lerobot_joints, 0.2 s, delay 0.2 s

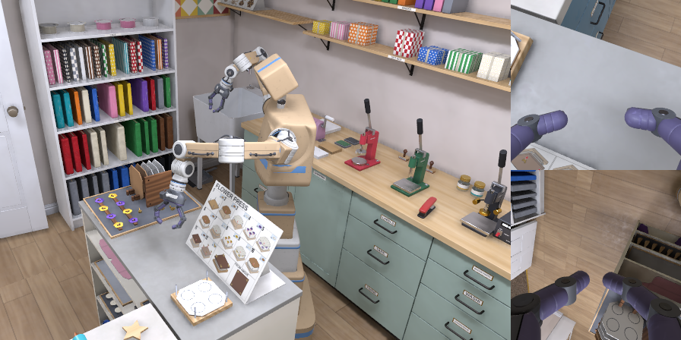R joints 160 55 -119 136 -84 23 24, 339 -357 1186, 42 -8 -91, -68 64 -37, 12, tips 0 -14 146, 0 14 146. L joints 115 44 -125 88 -78 -10 -81, 477 489 1022, 24 41 -88, 85 -52 0, 49, tips 0 33 131, 0 -32 131. Torso joints 549. Base. Camera 246 1875 2031, -6 -88 -48, -100 4 5
{"right_j1.pos": 160.4, "right_j2.pos": 55.1, "right_j3.pos": -118.8, "right_j4.pos": 135.7, "right_j5.pos": -83.8, "right_j6.pos": 22.5, "right_j7.pos": 24.2, "right_grip.pos": 9, "right_thumb_x.pos": 0.0, "right_thumb_y.pos": -14.3, "right_thumb_z.pos": 145.8, "right_index_x.pos": 0.0, "right_index_y.pos": 14.1, "right_index_z.pos": 146.4, "left_j1.pos": 115.2, "left_j2.pos": 44.0, "left_j3.pos": -124.7, "left_j4.pos": 87.7, "left_j5.pos": -78.4, "left_j6.pos": -9.9, "left_j7.pos": -80.6, "left_grip.pos": 39, "left_thumb_x.pos": 0.0, "left_thumb_y.pos": 33.1, "left_thumb_z.pos": 130.7, "left_index_x.pos": 0.0, "left_index_y.pos": -32.3, "left_index_z.pos": 131.2, "t1.pos": 548.9, "forward.pos": 0.0, "left.pos": 0.0, "turn_left.pos": 0.0}

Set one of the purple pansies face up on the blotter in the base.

{"right_j1.pos": 160.4, "right_j2.pos": 55.1, "right_j3.pos": -118.8, "right_j4.pos": 135.7, "right_j5.pos": -83.9, "right_j6.pos": 22.6, "right_j7.pos": 24.3, "right_grip.pos": 9, "right_thumb_x.pos": 0.0, "right_thumb_y.pos": -13.8, "right_thumb_z.pos": 145.8, "right_index_x.pos": 0.0, "right_index_y.pos": 14.5, "right_index_z.pos": 146.4, "left_j1.pos": 115.2, "left_j2.pos": 44.1, "left_j3.pos": -124.6, "left_j4.pos": 87.9, "left_j5.pos": -78.4, "left_j6.pos": -10.0, "left_j7.pos": -80.6, "left_grip.pos": 39, "left_thumb_x.pos": 0.0, "left_thumb_y.pos": 33.1, "left_thumb_z.pos": 130.6, "left_index_x.pos": 0.0, "left_index_y.pos": -33.0, "left_index_z.pos": 131.3, "t1.pos": 548.9, "forward.pos": 5.5, "left.pos": -2.3, "turn_left.pos": -7.9}
